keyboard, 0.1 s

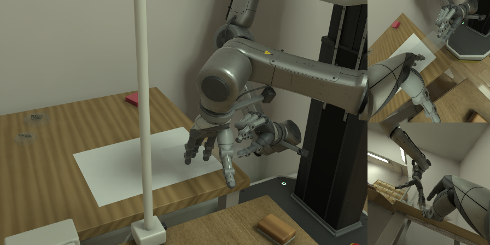R 146 524 824, -70 19 -69, -18 -98 -9, 15, tips 15 29 134, 16 73 135, 7 47 80, -11 44 71. L 76 493 665, 13 94 -32, 32 -34 -88, 104, tips 6 32 123, 28 -143 117, 5 -166 110, -16 -144 117. Camera 539, 1 49 87, 100 -1 0

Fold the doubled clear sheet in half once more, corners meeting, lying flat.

R> a3 f1 s5 L> d6 f3 s2 e1
